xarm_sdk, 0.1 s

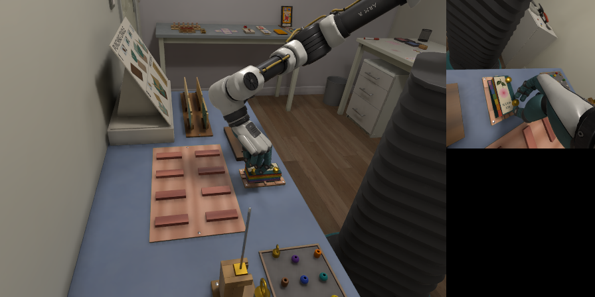R 312 -433 823, 1 0 -100, 1 100 0, 18, tips 15 30 125, 24 63 125, 6 63 125, -10 40 66, -21 39 59. Base. Camera 892 -176 1310, -70 -44 -57, -56 82 5
arm.set_servo_cartesian([312.3, -433.0, 822.8, -179.7, 0.7, 179.2])
arm.set_gripper_position(157)
arm.move_thumb(15.0, 30.2, 124.7)
arm.move_index(24.0, 63.2, 125.3)
arm.move_middle(6.1, 62.7, 125.1)
arm.move_ring(-9.6, 40.4, 65.9)
arm.move_little(-21.1, 39.0, 59.5)
base.move(0.0, 0.0, 0.0)

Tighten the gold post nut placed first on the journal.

arm.set_servo_cartesian([312.3, -431.6, 818.1, -179.8, 0.0, 189.2])
arm.set_gripper_position(160)
arm.move_thumb(14.9, 30.3, 124.7)
arm.move_index(24.2, 63.4, 125.5)
arm.move_middle(6.1, 62.8, 125.0)
arm.move_ring(-9.6, 40.5, 66.1)
arm.move_little(-20.9, 38.9, 59.4)
